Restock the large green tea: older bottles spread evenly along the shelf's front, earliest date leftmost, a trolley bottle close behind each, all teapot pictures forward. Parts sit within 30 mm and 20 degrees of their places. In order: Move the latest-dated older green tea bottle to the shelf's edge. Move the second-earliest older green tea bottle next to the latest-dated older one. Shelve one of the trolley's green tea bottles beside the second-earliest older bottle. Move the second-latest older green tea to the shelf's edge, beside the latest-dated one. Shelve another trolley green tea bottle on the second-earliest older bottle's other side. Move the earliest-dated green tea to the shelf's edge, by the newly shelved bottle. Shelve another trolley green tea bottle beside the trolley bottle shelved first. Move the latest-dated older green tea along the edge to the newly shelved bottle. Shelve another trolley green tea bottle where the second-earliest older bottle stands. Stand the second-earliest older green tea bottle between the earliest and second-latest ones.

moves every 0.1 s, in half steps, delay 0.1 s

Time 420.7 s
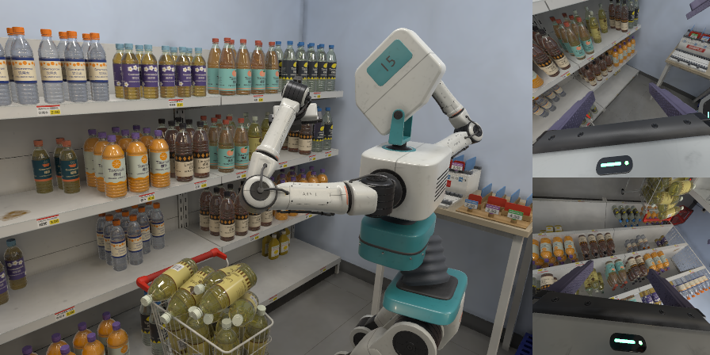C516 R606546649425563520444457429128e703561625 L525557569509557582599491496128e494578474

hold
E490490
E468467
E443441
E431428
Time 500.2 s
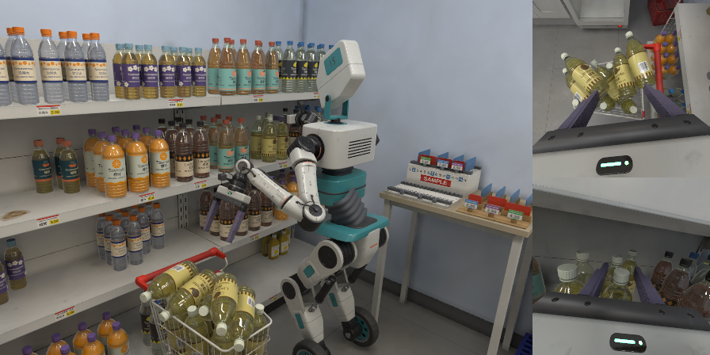C516 R521572802440507580580500560060e612616774 L458652564465587466420492560106e542627562

L511556431495468511500
L515550437493466506500
L519544443493464501500
L520540450493464497500
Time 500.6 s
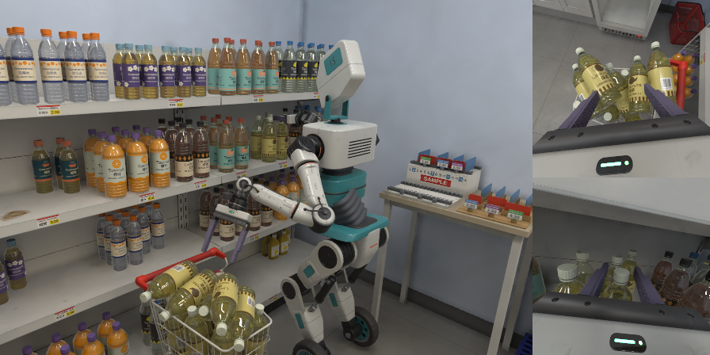C516 R521572802440507580580500560060e612616774 L461664549470583454409489539106e551631567

L522536455492466494500
L525530459489466491500
L525526463490466489500
L523522469492470490500
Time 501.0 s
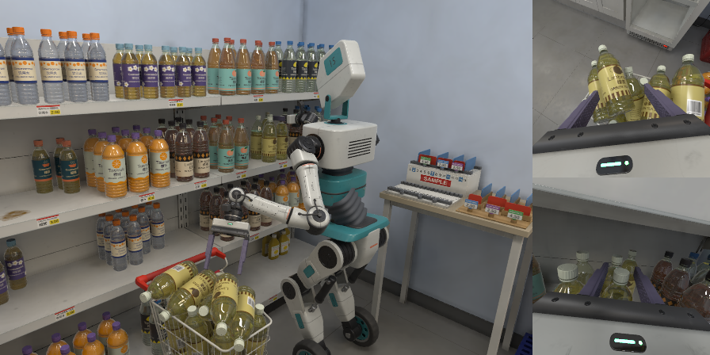C516 R521572802440507580580500560060e612616774 L467672539489581442401496513106e548634568

L520518476493476492500
L513512486494484495500
L505506494
hold
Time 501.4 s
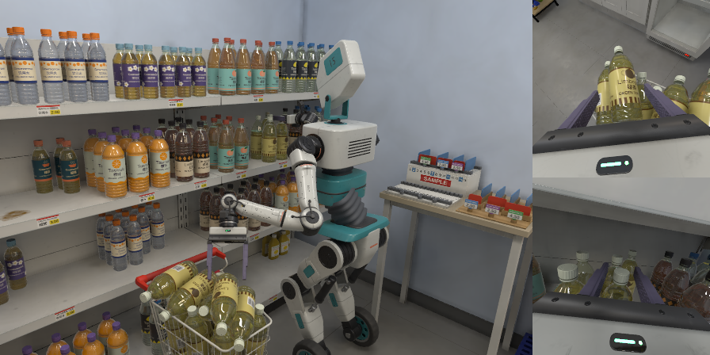C516 R521572802440507580580500560060e612616774 L470675534503578438400501497106e542635569

hold
L500500500
hold
L500502500500500500492
L501510498495500498500
L501520494491500496500
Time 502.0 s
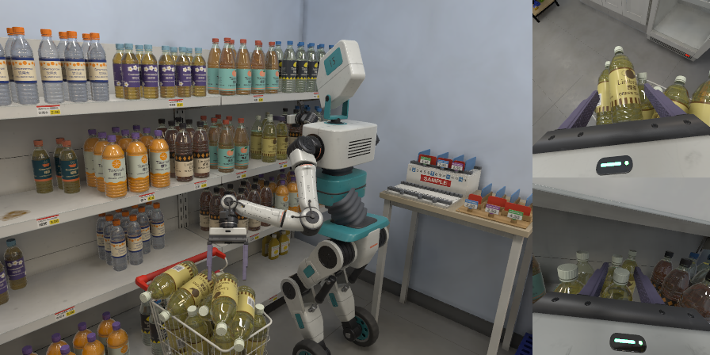C516 R521572802440507580580500560060e612616774 L470676534503578437400501497106e542635569

L499526487491500496500
L501530483493500497500
L500528480
L502524481
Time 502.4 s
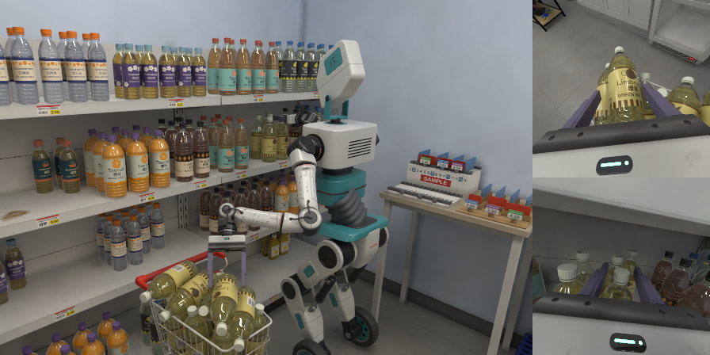C516 R521572802440507580580500560060e612616774 L470682531505573432400504497098e542635569

L503522479
L501522478
L501522478
L503522479
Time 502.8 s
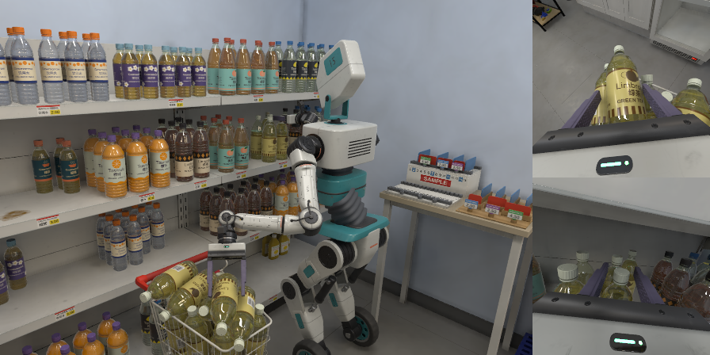C516 R521572802440507580580500560060e612616774 L471687526505573432400504497098e542635569

L503522479e504506506
L501520483
L500514489
L501508494
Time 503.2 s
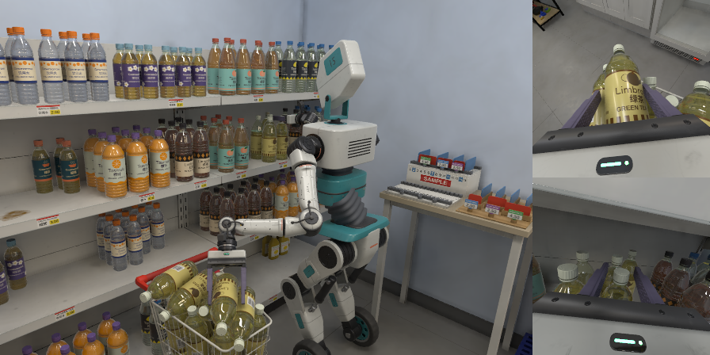C516 R521572802440507580580500560060e612616774 L471691522505573432400504497097e543636570

L500506496498500499500
hold
L500504500
L500504500502500501460
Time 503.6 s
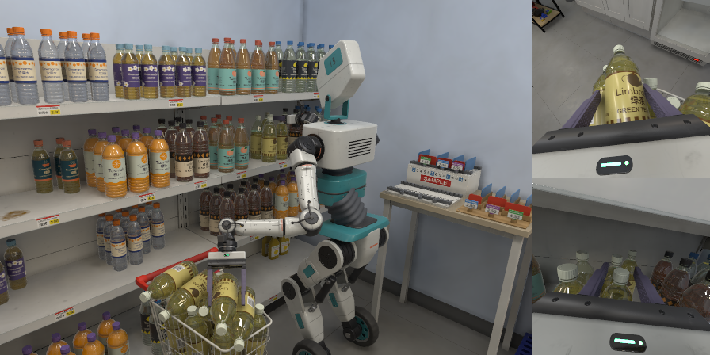C516 R521572802440507580580500560060e612616774 L471691522505573431400504497097e543636570

L500504500502500501460
L499504502502500501460
L505504502501498498460
L510504502501498498490
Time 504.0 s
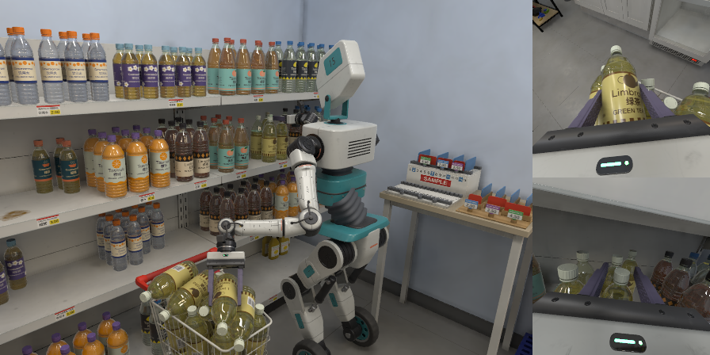C516 R521572802441507580580500560060e612616774 L470692521504573432400503498081e542636570

L508504501501500498490
L508504501501500498490
hold
hold
hold
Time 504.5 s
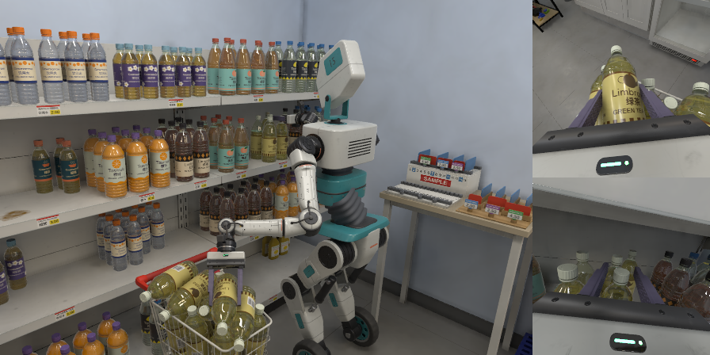C516 R521572802440507580580500560060e612616774 L470692521503573432400503498081e542636570

L511504500
hold
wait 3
L511496500
L513486501
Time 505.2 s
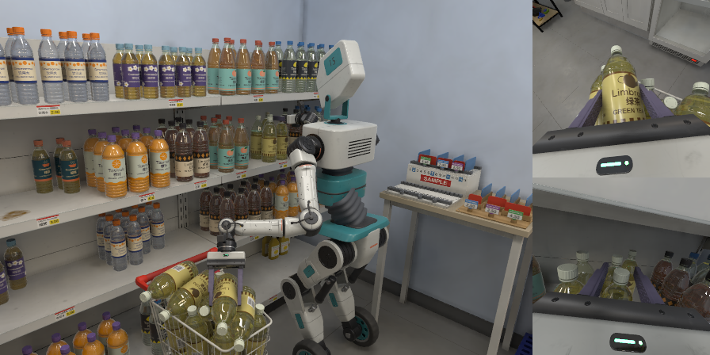C516 R521572802441507580580500560060e612616774 L470692521503573431400503498081e542636570

L515470500
L513456499
L504444500498498499500
L496434498495500502500
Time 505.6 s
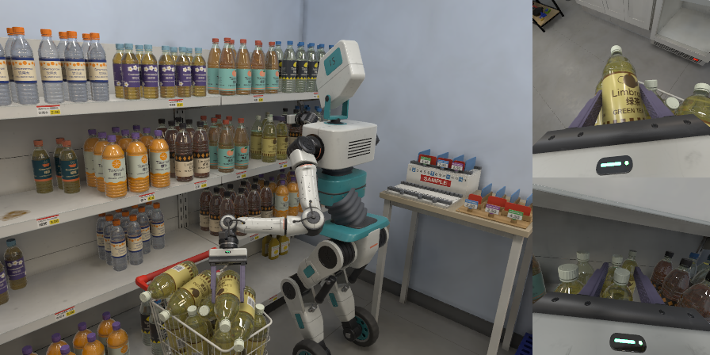C516 R521572802440507580580500560060e612616774 L472687522505574432400504498081e544635568

L496418500488500508500
L496410498479500512500
L497410497476500515500
L498412495473498516500
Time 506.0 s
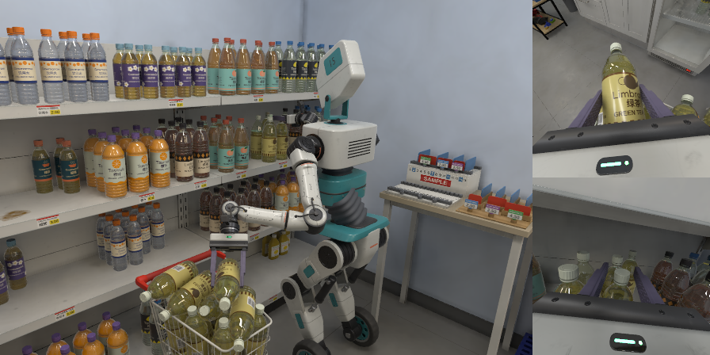C516 R521572802441507580580500560060e612616774 L472671521501567426400499498081e546631566

L496414494471498520500e512498503
L493410497469500521490e513514515
L496412498471500520490e510518518
L498422499475500517490e507520519
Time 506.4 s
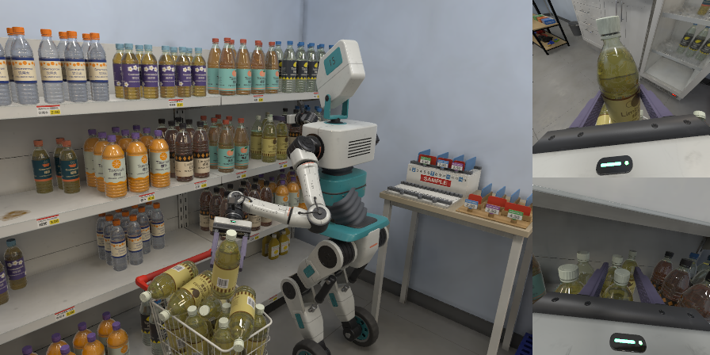C516 R521572801441507580580500560060e612616774 L471653520493550414401484499079e549631566

L499448497482500511500e505514513
L499474497
L500488500495500502500
hold
